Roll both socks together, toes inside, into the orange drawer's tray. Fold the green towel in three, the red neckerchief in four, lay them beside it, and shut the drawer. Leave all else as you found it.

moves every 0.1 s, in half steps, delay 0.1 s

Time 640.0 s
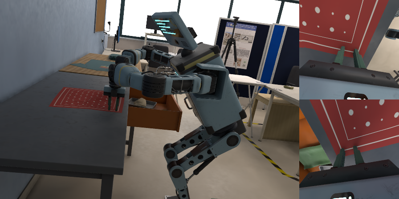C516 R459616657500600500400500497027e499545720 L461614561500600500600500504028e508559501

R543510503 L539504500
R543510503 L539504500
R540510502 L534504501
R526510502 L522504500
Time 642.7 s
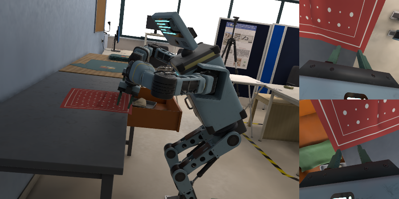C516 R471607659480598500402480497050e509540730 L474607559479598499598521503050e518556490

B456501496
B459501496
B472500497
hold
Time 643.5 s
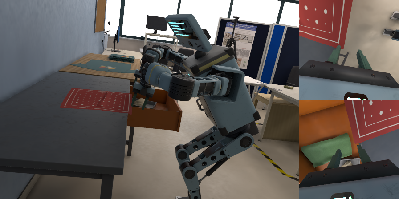C516 R490607661479598500402479498050e531540732 L492606561479598499598521502050e537556492

hold
hold
hold
hold
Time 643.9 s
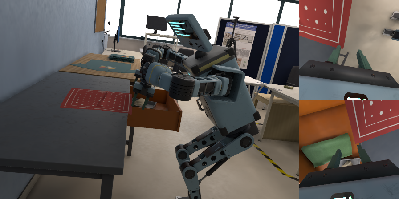C516 R491606661479598499402479498050e531540732 L493606561479598499598521502050e537556492

R499506498500500514500 L501504497500500514500
R497512495500498529500 L500508493500498529500
R498514494499498534500 L500510493499498534500
R497514495499500534500 L499510496499500534500
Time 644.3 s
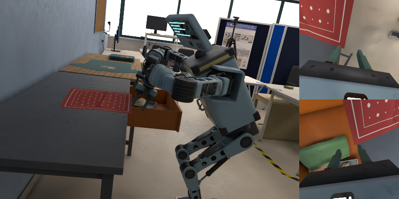C516 R491608661466594499406466497050e532541733 L493607560465594499594535503050e539557490

R495514496500500536500 L498510494499500534500
R492514496500498536500 L497510495500500536500
R493514497499498534500 L498510497500498536500
R492514498499500534500e494524499 L497512499500498536500e508516494
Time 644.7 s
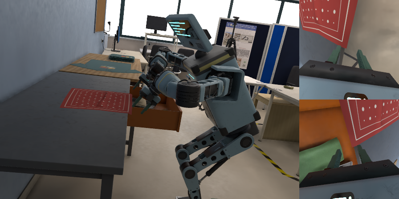C516 R489611660442581498419442497050e532546734 L492610559442581498581558502050e543561486

R487512499499500534500e492526496 L493510500499500534500e508524494
R484512498500500536500e492534496 L488510501499500534500e507536496
R483514499500500536500e491540494 L483512499499500534500e504536502
R483512499498500533500e492536496 L479510502501500533500
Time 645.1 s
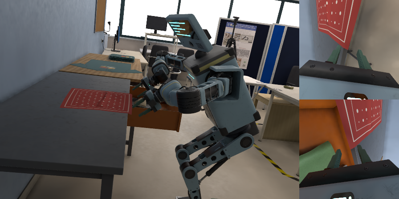C516 R486614659422563498437422498050e530552733 L490612559422563497563578502050e545567486

R489506498499498520500 L487506502502500521500
L497502499500500507500
R500498500499500503500
hold
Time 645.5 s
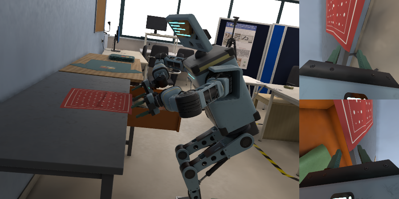C516 R485615659415553497447415498050e529557732 L488613559415553497553585502050e545571486

hold
R486500500502500499497 L483502499500500500497
R473500499502500499496 L468504500500500500496
R468500500 L464506500
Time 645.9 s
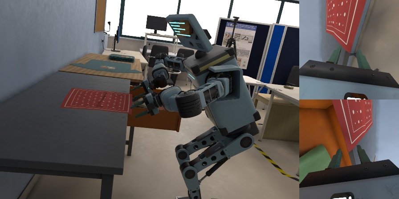C516 R483615659415553497447415498046e529557732 L486614559415553497553585502046e545571486

R473500499 L468504500
R483500499 L482502498
hold
L500500500
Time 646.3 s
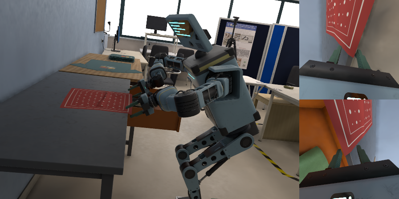C516 R478615659415553497447415498046e528557732 L480614559415553497553585502046e544571487

R502500499498500501484 L501500502500500500484
hold
R500500500
L500500500
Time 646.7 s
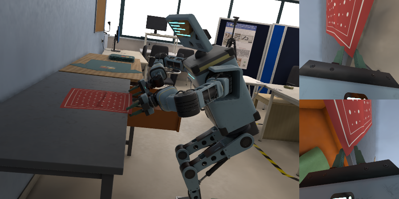C516 R478615659415553497448415498030e529557732 L480614559415553497553585502030e544571487

R500500500500500500484 L500500500500500500484
hold
hold
hold
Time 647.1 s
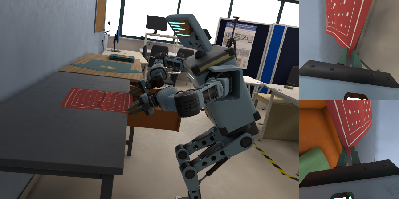C516 R478615659415553497448415498014e529557732 L480614559415553497553585502014e544571487

R500500500500500500486 L500500500500500500486
hold
R500500500
hold
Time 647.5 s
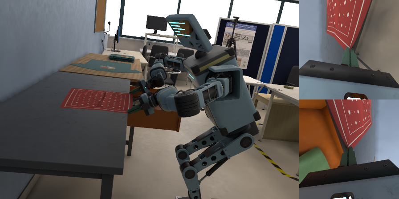C516 R478615659415552497448415498002e529557732 L480614559415552497552585502002e544571487

R500498500 L500500500
R500484500 L500486500
R497468499e503478501 L497470499
R497460499e504472502 L497460499
R497462499e505474504 L497462499
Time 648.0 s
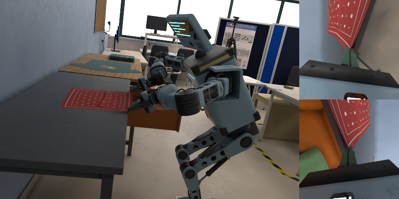C516 R478610659415553497447415498002e529555732 L480610559415553497553585502002e544570487

R498478501 L499478498
R500492500 L500492500
hold
R500500500
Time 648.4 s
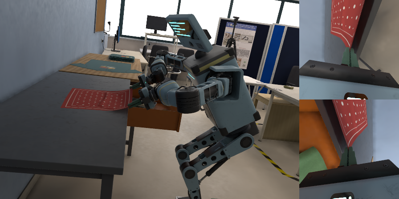C516 R477606659415553497447415498002e530551733 L480606559415553497553585502002e544567486

hold
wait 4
R490464499500500493500 L490464499500500493500e496470501
R479426497500500486500 L478426500498500487500e489440502
R479408497501500483500 L476406500499502484500
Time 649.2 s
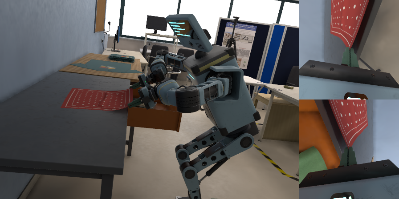C516 R476603659416554497446416498002e530549733 L479603559416554497554584502002e543565486

R480406499501500483500 L480406499501500483500
R483400497501500483500 L484400498501500483500
R491400497501500483500 L488400501501500483500
R496398498501500483500e507466493 L493398500501500483500e492438517
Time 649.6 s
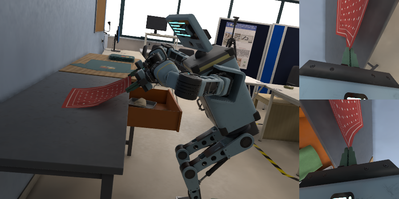C516 R472583659424565497435424498002e534536733 L475582559424565497565576502002e542551488

R500396500501500483500e499482491 L497396499499500484500e495436521
R500398500499500484500e493486486 L497396499499500484500
R499396498500500486500e490478478 L497396499499500484500
R499394498502500484500e490466471 L497396499500498486500
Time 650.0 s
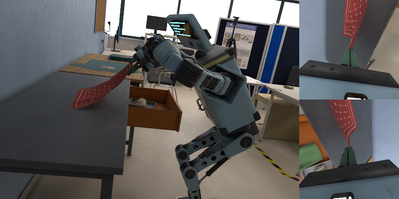C516 R471560659432574497426432498002e534530731 L474559559432574498574568502002e540538492

R502394499500500486500e485468464 L497396499501498487500
R503396501499500488500e487468463 L500396500501500487500
R503398501501500490500e495456460 L500396500499500488500
R507400500502500492500 L506400501499500491500
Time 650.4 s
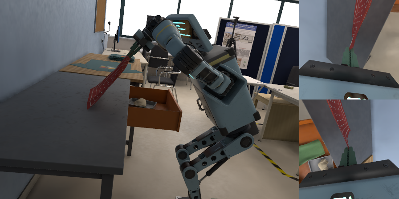C516 R471537658441581497419441497002e532523724 L474535559441581498581559503002e538526499

R513404501502500492500 L512404499500500493500
R517412501500502493500 L516414499498498494500
R519424499 L517426501499498496500
R513458501502500499500 L511456502
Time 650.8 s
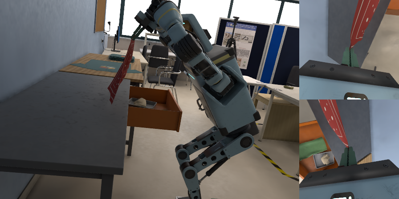C516 R474516659447584498416446497002e532513715 L476514559446584498584554503002e538515508

R503486501
R497500499500500500500 L497500499
hold
hold
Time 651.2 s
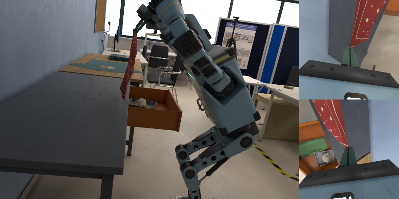C516 R475510659447585498415447497002e533510713 L478509559447585498585553503002e539512511

hold
hold
hold
hold
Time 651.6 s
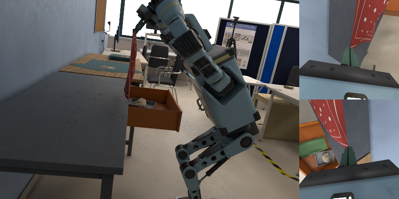C516 R475510659447585498415447497002e533510713 L478509559447585498585553503002e539512511

hold
hold
hold
hold
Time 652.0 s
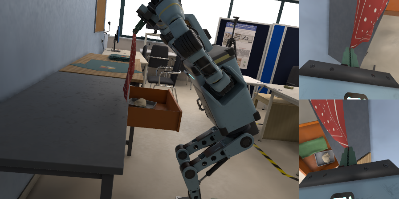C516 R475510659447585498415447497002e533510713 L478509559447585498585553503002e539512511

hold
hold
hold
hold
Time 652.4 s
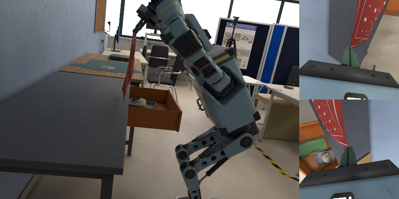C516 R475510659447585498415447497002e533510713 L478509559447585498585553503002e539512511

hold
hold
hold
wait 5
R526514502e511502519 L524514500
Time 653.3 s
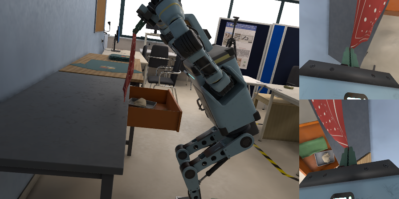C516 R475510659447585498415447497002e533510713 L478509559447585498585553503002e539512511

R545530503499500503500e516508535 L546530500499500503500
R536542503 L536542500
R509554499 L512552499e505524472
R473556499 L476556500
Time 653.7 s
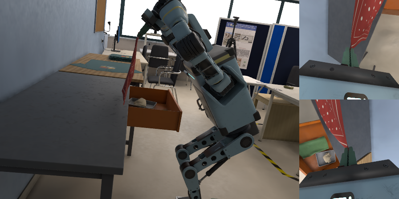C516 R482516659445583498417445497002e535512719 L484514559445583498583555503002e540515505

R450550497 L451550499
R441542499 L441544499
R438540498 L438542498
R434540499e481518489 L436542497
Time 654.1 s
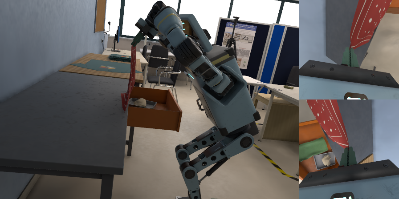C516 R473527659446584498416446497002e531518719 L476525559446584498584554503002e538521504

R431544498 L431542498
R431546498 L431546498501502502500
R431550498 L432552500e481524511
R433556497499500503500 L435556500
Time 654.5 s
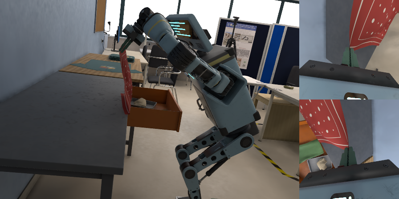C516 R458536658446584498416446497002e526523716 L461535558446584498584554503002e532526507

R437558499 L438558498499500503500
R440560500501500504500 L438560498
R438560498 L440560500499500503500
R437558496e480526477 L440556500501500504500
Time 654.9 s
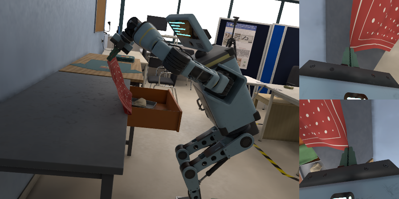C516 R444549658445583498417445497002e521530713 L447548558445584498584555503002e528532510

R436556497499500503500e481522475 L436556497
R436552497501502504500 L436556497501500504500
R437554499501502504500 L437554499
R441558499501500504500 L441558499501500504500e482524527
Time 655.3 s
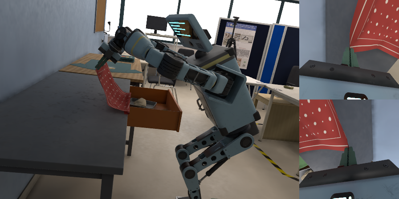C516 R430562657443582498418443497002e517536707 L433560557443582498582557503002e523539515

R456560498499500506500 L457560500
R497550499 L500552500
R542542501 L543542503
R564532503 L564528503
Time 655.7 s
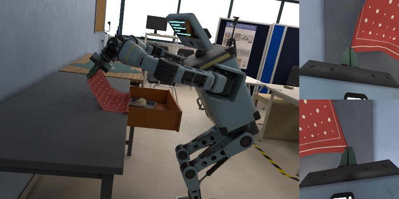C516 R422574657441581498419441497002e514542705 L425573557442581498581558503002e521545518

R566532501 L568532500
R560538503 L562538499500500500500e525510454
R557544503 L559542501
R555546504 L557544503
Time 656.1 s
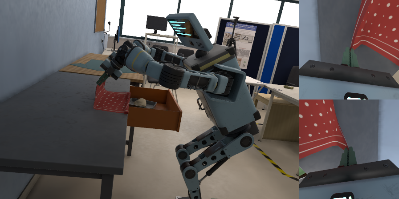C516 R436582657440580498420440498002e519545716 L439581557441580498580559503002e526548506

R554548502500500500500e517516532 L554548502500500500500
R550552500e517514529 L552550502e520522469
R549554501501498502500 L550554500501500502500e519518475
R544552502499500503500 L544550502
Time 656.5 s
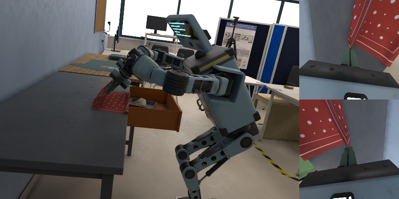C516 R448593658440580498420440498002e522550723 L451591558440580498580560503002e531553499

R540556502499500503500 L543556503499500503500
R523536502 L526534502
hold
hold
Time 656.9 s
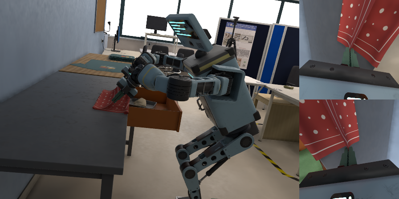C516 R456602658438579498421438497002e525554727 L459601558438578498578562503002e534558495

hold
hold
hold
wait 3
R502460499 L500462500
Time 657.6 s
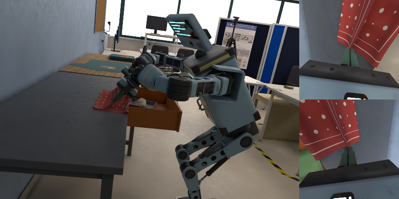C516 R456603658438579498421438497002e525554727 L459601558438579498579562503002e534558495

R504420499501500497500 L503424501501500497500
R508402502 L509404499499500496500
R510404501499500496500e505452497 L509404499e501448504
R513402498e506448494 L512400499501500497500
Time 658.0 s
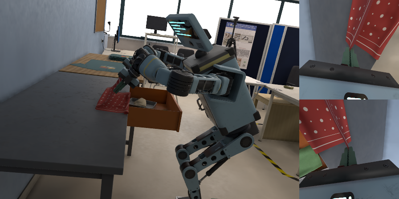C516 R457586658440580498420439497002e525548727 L460585558440580498580560503002e534552495

R517398501501500497500e507448493 L514398500499500496500
R520398501501500497500 L519398499
R524400500501500497500 L522402500
R529402500501500497500 L527404501501500497500
